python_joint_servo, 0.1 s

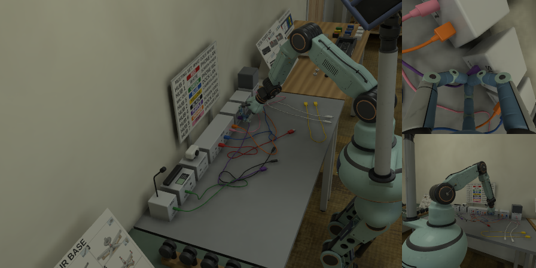R joints 25 49 98 109 19 -67, 601 -219 847, 60 2 -80, 38 -89 26, 0, tips 0 -10 133, 4 2 130, -9 4 133. Torso joints 303. Base. Camera -65 1486 1977, 40 -73 -55, -90 -42 -9
arm.servo_j([0.442, 0.859, 1.713, 1.899, 0.333, -1.162])
arm.gripper.move(0.000)
arm.move_thumb(0.000, -0.010, 0.133)
arm.move_index(0.004, 0.002, 0.130)
arm.move_middle(-0.009, 0.004, 0.133)
torso.move(0.303)
base.move(0.000, 0.000, 0.000)

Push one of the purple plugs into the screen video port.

arm.servo_j([0.439, 0.862, 1.712, 1.908, 0.332, -1.169])
arm.move_thumb(0.000, 0.002, 0.125)
arm.move_index(-0.005, -0.003, 0.122)
arm.move_middle(0.006, -0.003, 0.121)
base.move(0.001, 0.000, 0.000)
